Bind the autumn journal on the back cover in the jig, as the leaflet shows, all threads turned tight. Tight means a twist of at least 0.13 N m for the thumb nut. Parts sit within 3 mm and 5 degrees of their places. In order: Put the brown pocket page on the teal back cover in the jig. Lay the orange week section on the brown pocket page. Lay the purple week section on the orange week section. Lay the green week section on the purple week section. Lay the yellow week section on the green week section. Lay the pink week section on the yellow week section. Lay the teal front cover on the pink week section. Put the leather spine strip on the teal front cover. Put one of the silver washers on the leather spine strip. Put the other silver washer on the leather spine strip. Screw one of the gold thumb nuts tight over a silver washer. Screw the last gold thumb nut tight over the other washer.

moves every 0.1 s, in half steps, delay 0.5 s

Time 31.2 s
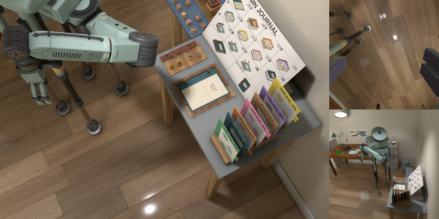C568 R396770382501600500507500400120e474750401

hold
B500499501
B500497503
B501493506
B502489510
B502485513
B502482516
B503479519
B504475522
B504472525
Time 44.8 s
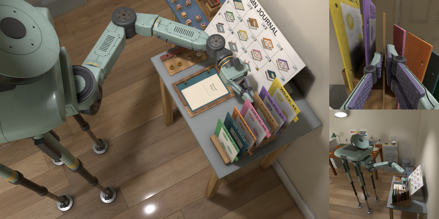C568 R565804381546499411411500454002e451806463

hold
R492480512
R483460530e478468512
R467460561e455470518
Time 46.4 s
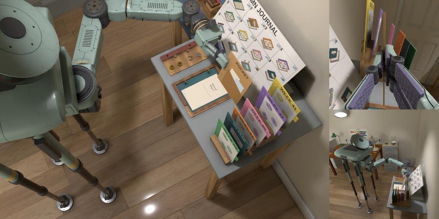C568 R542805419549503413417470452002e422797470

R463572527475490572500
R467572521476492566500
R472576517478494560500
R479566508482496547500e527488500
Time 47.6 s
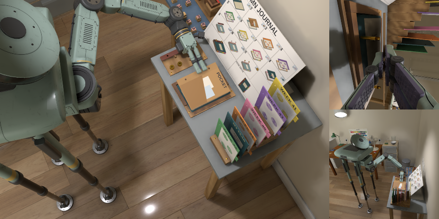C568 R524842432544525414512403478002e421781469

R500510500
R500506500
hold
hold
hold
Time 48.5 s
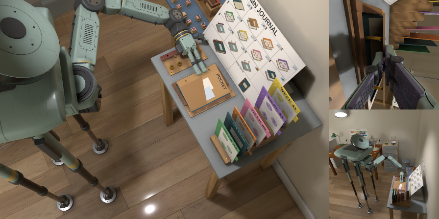C568 R524845431545525414511403478002e421783470

hold
hold
R496498507
R491496518
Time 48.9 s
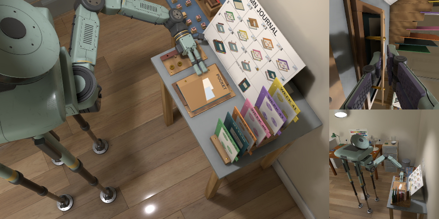C568 R524845431545525414511403478017e421783470

R487484523504500493489
R487466521508502481500
R491448510514504467500
R497432495518506453500e463496498
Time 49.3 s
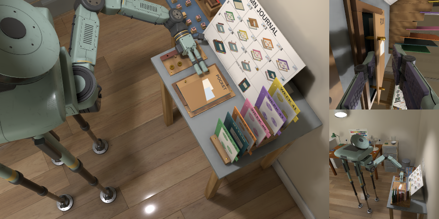C568 R524844431545525414511403478029e420783470

R508432473520508445500e463506498
R521440448522508440500e477522500
R533454424522508438500
R539462411522508438500
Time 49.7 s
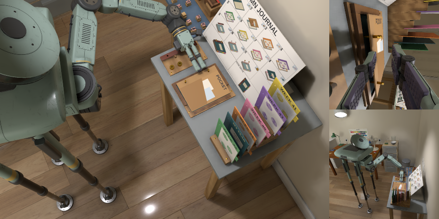C568 R522839436546524415502403474021e415782469

R542464406522508438500
R543466404524508438500
R543468402524508438500e535562500
R543468404522508440500e549556498
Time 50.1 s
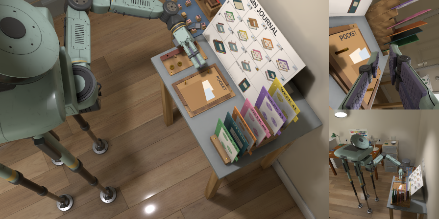C568 R525827428550517415464415461018e410786469

R542470406521508442500
R542470408521508444500
R536472421519506449500
R526480439514504460500
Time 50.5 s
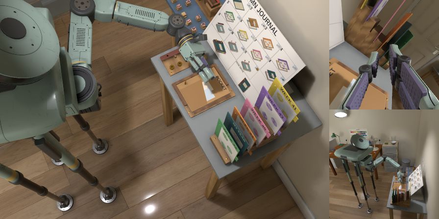C568 R533819408551509414429448452018e415798470

R515488463507502477500
R507496483503500490500
hold
hold
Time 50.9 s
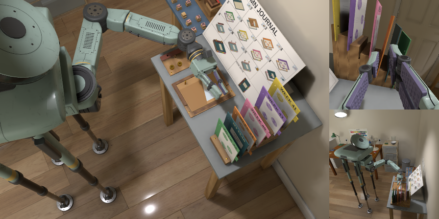C568 R542812389547502412412489453018e427809468

R511514482
R521526464
R526526455502502501500
R523516459e540500493
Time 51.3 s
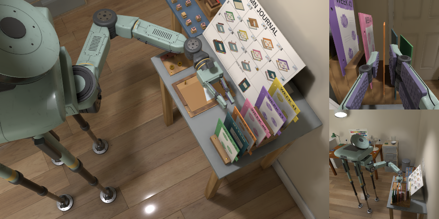C568 R544810382546499411412505454018e431812467

R514508473e524496497
hold
hold
R499498502500500500482
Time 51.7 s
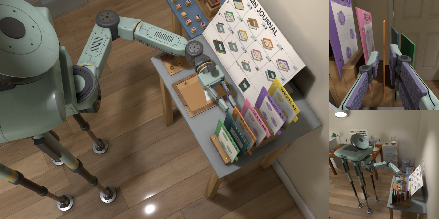C568 R547814377546499411411505454018e436815465

hold
hold
hold
hold
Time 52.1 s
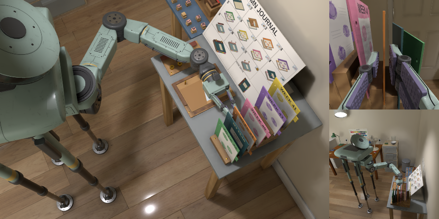C568 R550815373546500411411505454018e439814465

hold
hold
hold
hold
